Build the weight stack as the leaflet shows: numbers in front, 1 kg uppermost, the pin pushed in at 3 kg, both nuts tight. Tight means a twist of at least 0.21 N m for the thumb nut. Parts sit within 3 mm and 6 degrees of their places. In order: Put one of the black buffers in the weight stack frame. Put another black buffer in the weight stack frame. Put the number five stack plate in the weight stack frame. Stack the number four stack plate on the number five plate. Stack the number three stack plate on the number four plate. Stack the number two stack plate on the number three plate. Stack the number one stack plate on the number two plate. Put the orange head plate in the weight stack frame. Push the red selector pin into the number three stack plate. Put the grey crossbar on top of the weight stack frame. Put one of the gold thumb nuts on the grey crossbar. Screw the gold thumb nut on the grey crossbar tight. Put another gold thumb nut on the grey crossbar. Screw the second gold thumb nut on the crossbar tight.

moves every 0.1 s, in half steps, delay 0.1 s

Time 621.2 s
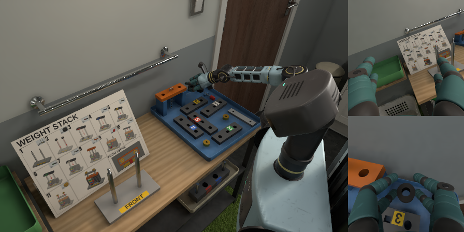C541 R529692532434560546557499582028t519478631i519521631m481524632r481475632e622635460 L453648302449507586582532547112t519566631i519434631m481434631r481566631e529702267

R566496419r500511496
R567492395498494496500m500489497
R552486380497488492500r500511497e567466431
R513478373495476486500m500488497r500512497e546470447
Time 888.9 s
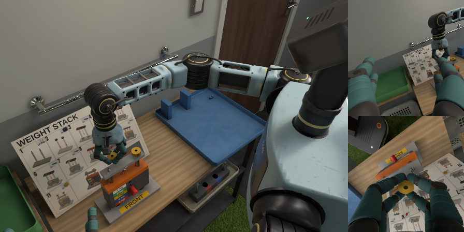C541 R458657380500600501402500481001t520492629i519509629m481508630r481490630e522605422 L452613301449507586583532547112t519566631i519434631m481434631r481566631e529667267

R486506471
R486506469
R490510477
R495510486
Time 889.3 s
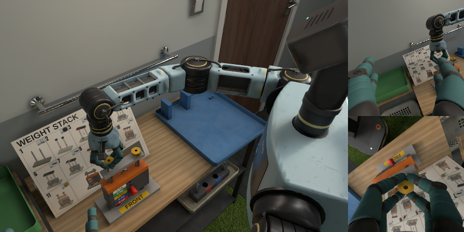C541 R456658376501600501402501482001t520492629i519509629m481508630r481490630e521605416 L452613301449507586582532547112t519566631i519434631m481434631r481566631e529667267

R500508496
hold
hold
hold
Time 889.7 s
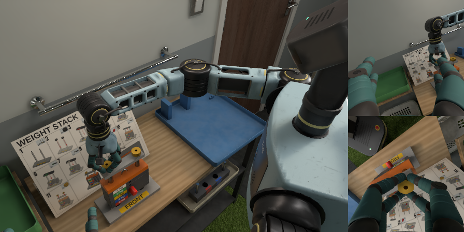C541 R455660374500600501402500482001t520492629i519509629m481508630r481490630e520606414 L452613301449507586583532547112t519566631i519434631m481434631r481566631e529667267

hold
hold
R504498504
R506498504
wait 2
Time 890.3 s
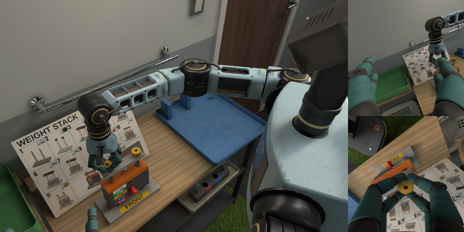C541 R455660374500600501402500482001t520492629i519509629m481508630r481490630e520606414 L452613301449507586583532547112t519566631i519434631m481434631r481566631e529667267

hold
R502502502
R502508502
R504512502
R504512500
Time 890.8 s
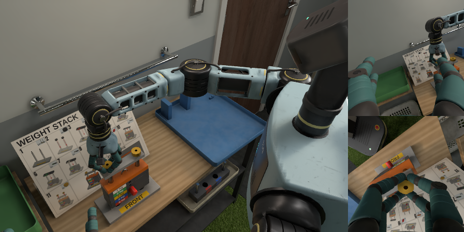C541 R455661374500600501402500482001t520492629i519509629m481508630r481490630e520606415 L452613301449507586583532547112t519566631i519434631m481434631r481566631e529667267

hold
hold
hold
hold
R502500502498536500500
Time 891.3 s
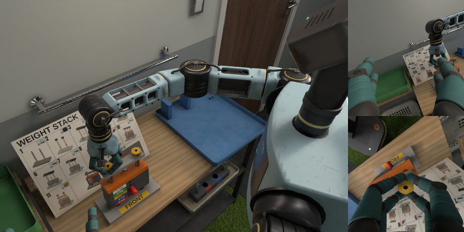C541 R455662374500600501402500482001t520492629i519509629m481507630r481490630e520607415 L452613301449507586583532547112t519566631i519434631m481434631r481566631e529667267

R502500502498574500500
R504500502498614500500
R504500502500634500500
R504500502500644500500
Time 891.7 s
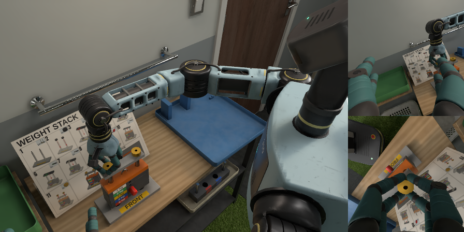C541 R455662374500600500401500516001t520492629i519509629m481507630r481490630e520607415 L452613301449507586583532547112t519566631i519434631m481434631r481566631e529667267

R504500502500646500500
R504500502500648502500
R504500502500648502500
R504500502500648502500
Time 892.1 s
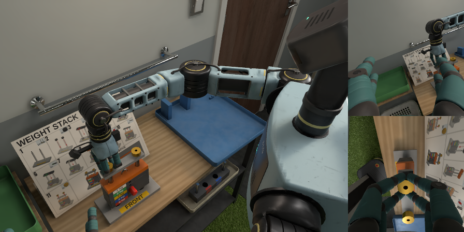C541 R455662374501600500447500585001t520492629i519509629m481507630r481490630e520607415 L452613301449507586583532547112t519566631i519434631m481434631r481566631e529667267

R504500500498648500500
R504500500498648500500
R504500500500650500500
R504500500500650500500
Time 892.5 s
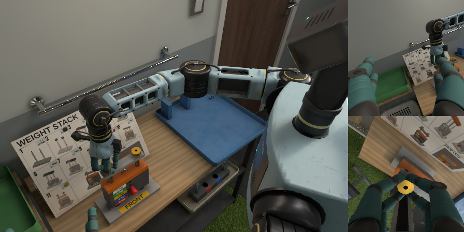C541 R455662374501600500531500595001t520492629i519509629m481507630r481490630e520607415 L452613301449507586583532547112t519566631i519434631m481434631r481566631e529667267

R504500500502648500500
R504500500500648502500
R504500500502648502500
R504500500500648500500
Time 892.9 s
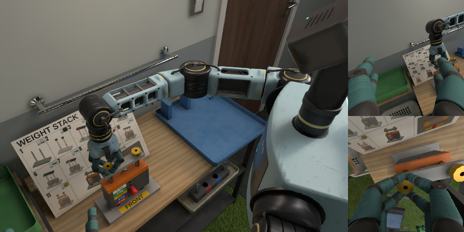C541 R455662374501600500593500537001t520492629i519509629m481507630r481490630e520608415 L452613301449507586583532547112t519566631i519434631m481434631r481566631e529667267

R502500500500648500500
R502500500500648500500
R502500500500648500500
R502500500500650500500
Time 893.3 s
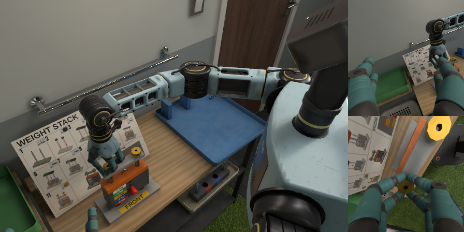C541 R455662374500600500588500452001t520492629i519509629m481507630r481490630e520608415 L452613301449507586583532547112t519566631i519434631m481434631r481566631e529667267

R502500500500650500500
R502500500500648500500
R502500502500646500500
R502500502500636500500
